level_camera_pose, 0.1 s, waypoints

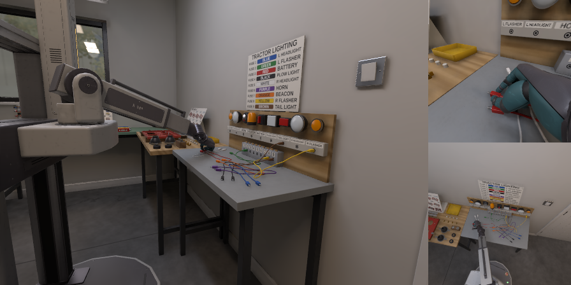R -55 280 1366, -26 78 56, 84 -10 53, 0, tips 18 37 122, 16 61 122, 7 36 86, -9 31 78, -19 33 70. Base. Camera 1074, 0 17 99, 100 -2 0
R486570592474578556584490553000t500500500i500500500m500500500r500500500l500500500 B500500500

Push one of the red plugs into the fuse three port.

Rt502530483i506468486m500498496r500499496l502499496
